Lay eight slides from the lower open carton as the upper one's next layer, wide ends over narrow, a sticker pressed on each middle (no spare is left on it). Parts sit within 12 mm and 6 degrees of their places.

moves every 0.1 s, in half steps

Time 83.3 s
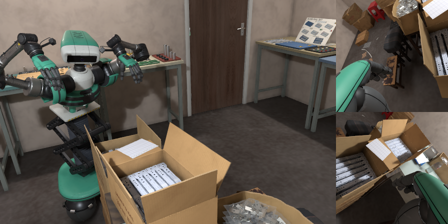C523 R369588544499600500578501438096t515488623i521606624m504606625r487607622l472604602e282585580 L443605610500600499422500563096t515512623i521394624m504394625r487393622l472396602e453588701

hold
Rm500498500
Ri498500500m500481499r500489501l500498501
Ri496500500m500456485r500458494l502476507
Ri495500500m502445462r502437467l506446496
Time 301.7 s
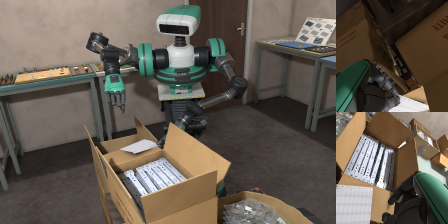C523 R450605505500600500526500403007t515531625i515562625m506544574r490540566l478539559e409555605 L483645502414500449500400500000t515458624i516447625m506456573r490460565l479461559e583617587

Lt501488495i502511495m500500497r500500497
Lt501488496i502512496m500500497r500500497l501500498
Li502512496m500500497l501500498
Lm500500497r500500497l500500498
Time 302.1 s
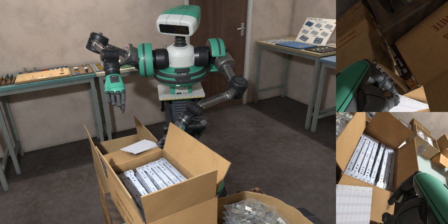C523 R450605505500600500526500403007t515531625i515562625m506544574r490540566l478539559e409555605 L483645502414500449500400500000t515458624i516447625m506456569r490460561l479461555e583617587

Lm500500497r500500497l500500498
hold
Lt502488495m500500497r500499498l500499498
L500498500492502493500t502487495i502513495m500500497r500499498l500499498
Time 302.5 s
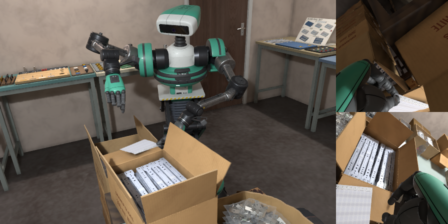C523 R450605505500600500526500403007t515531625i515562625m506544574r490540566l478539559e409555605 L483645502414500449500400500000t515458624i516447625m506456566r491460559l479460553e583617587

L500494500481502484500
L502490501469502475500m500499498r499499499l500499499
L502490501461504467500l500499499e502500501
L500488500455504462500r499499499e495520507
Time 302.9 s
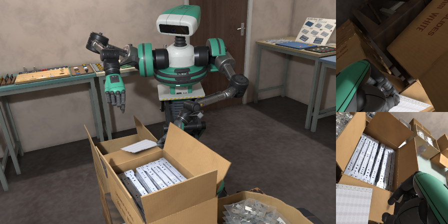C523 R450605505500600500526500403007t515531625i515562625m506544574r490540566l478539559e409555605 L484644502413504450483404520000t515458624i516448625m506455563r490459557l478459552e584615587

L499486502452504459500e492528510
L499486504450504458500e491532511
L499484502450504458500r500498499e486540518
L499488504450504458500e482550523
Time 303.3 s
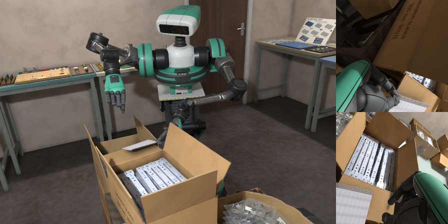C523 R450605505500600500526500403007t515531625i515562625m506544574r490540566l478539559e409555605 L484642502414513451459426553000t515458624i516448625m506455563r490458556l478459551e582622589

L499488504447502459500e478554528
L499490504449502460500e481544525
L501490503453502462500e487536523
L500492504458502466500e490528520
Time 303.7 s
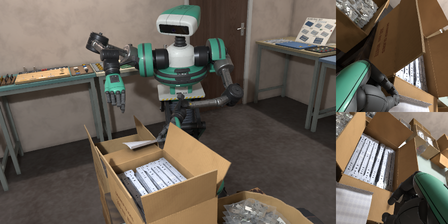C523 R450605505500600500526500403007t515531625i515562625m506544574r490540566l478539559e409555606 L484639503417519447444464575000t515458624i516448625m506455563r490457556l478459551e579631594

L499494504463502470500t502486495
L499496504474502479500
L499498502487502490500
hold
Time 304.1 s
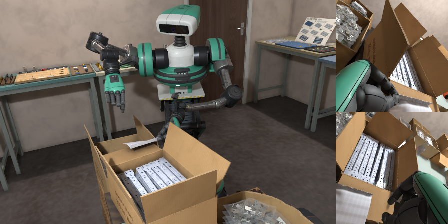C523 R450605505500600500526500403007t515531625i515562625m506544574r490540566l478539559e409555605 L484639503420521444441488580000t515457624i516447625m506455563r490457556l478459551e578633595

hold
hold
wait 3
R495496502
R479490504500502500500
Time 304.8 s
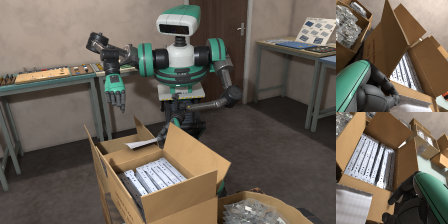C523 R450605505500600500526500403007t515531625i515562625m506544574r490540566l478539559e408555606 L484639503420521444442489580000t515457624i516447625m506455563r490457556l478459551e578633596

R455482510498506499500
R429474517498510499500
R405468527498514499500
R388468537499516497500
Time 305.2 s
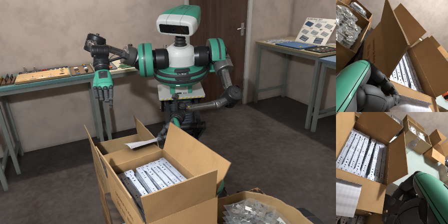C523 R436600508501600498519498402007t515531625i515562625m506544574r490540566l478539559e403557612 L484639503419520444442488580000t515457624i516447625m506455563r490457556l478459551e578633596

R379472548500516494500
R375482558501516492500
R378494567502514490500
R387510571505512487500
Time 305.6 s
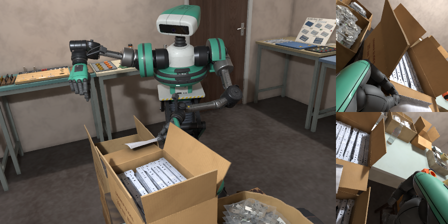C523 R411596520507600497508497400007t515531625i515562625m506544574r490540566l478539559e392568626 L484639503419520444442488580000t515457624i516447625m506455563r490457556l478459551e578633596

R404526572507510483500
R426540567507506481500
R448550559506500479500
R469554550506496479500e500600511
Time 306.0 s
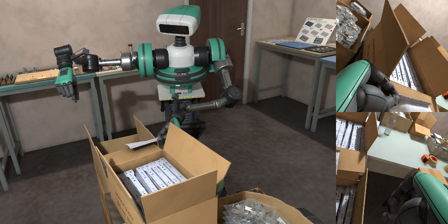C523 R396601532519598499503499400007t515531625i515562625m506544574r490540566l478539559e387589635 L484639503419521444442489580000t515457624i516447625m506455563r490457556l478459551e578633596

R488554540506492479500e508594501
R506552528506490481500e515584491
R516546519505488483500e518572488
R522536511503488486500e519558484
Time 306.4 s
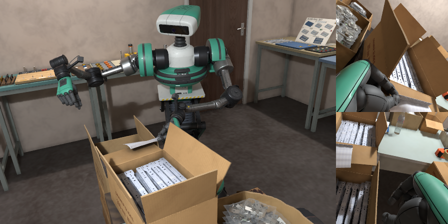C523 R395613540535594504509501400007t515531625i515562625m506544574r490540566l478539559e390608634 L483639503420521444442488580000t515457624i516447625m506455563r490457556l478459551e578633595

R521526506503490488500e517542483
R516518504501494492500e513530488
R509510504500496496500e508518497
Re503506497
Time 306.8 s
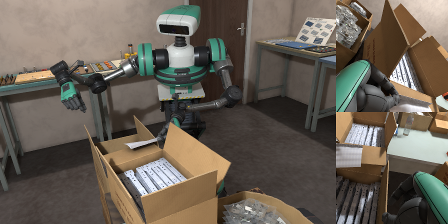C523 R399617541540591507514501401007t515531625i515562625m506544574r490540566l478539559e393615631 L484639503420521444441489580000t515457624i516447625m506455563r490457556l478459551e578633595

hold
hold
hold
hold
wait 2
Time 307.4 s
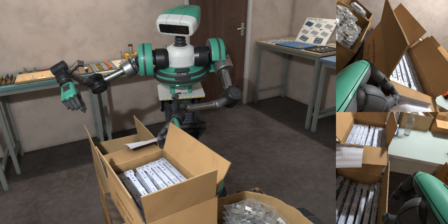C523 R399617541540591507515501401007t515531625i515562625m506544574r490540566l478539559e393615631 L484639503420521444442488580000t515457624i516447625m506455563r490457556l478459551e578633596

L497500503 B500500501
L491500505 B501500503
L486500507500502500500 B502500506
L484500509500504500500 B503499508
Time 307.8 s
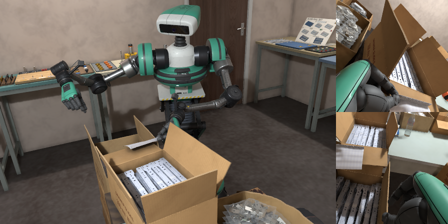C523 R400617540540591507516501401007t515531625i515562625m506544574r490540566l478539559e393616630 L483639503420520444441489580000t515457624i516447625m506455563r490457556l478459551e578633596

L478500511500504500500 B504499510
L472498515500506500500 B505499512
L467500517500506500500 B506499515
L467500519500506500500 B506499517
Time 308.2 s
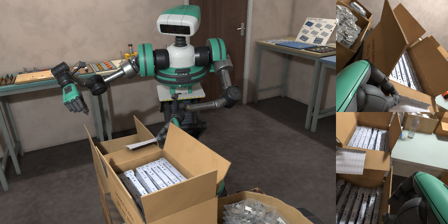C523 R404617534540591509519501402007t515531625i515562625m506544574r490540566l478539559e394616623 L483639503420520444441489580000t515457624i516447625m506455563r490457556l478459551e577634596

L461500521500508500500e487498495 B507499518
L458498524500508500500e485496494 B507499519
L455500525500508500500 B508499520
L453500526500510500500 B508499522
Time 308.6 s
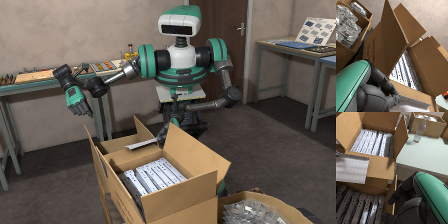C523 R412617525539591511525501403007t515531625i515562625m506544574r490540566l478539559e397616614 L483639503420521444441489580000t515457624i516447625m506455563r490457556l478459551e577634596

L450500527500510500500 B509498523
L450500527500510500500 B509498524
L448500529500510500500e480498496 B509499524
L448500529500510500500 B509499524
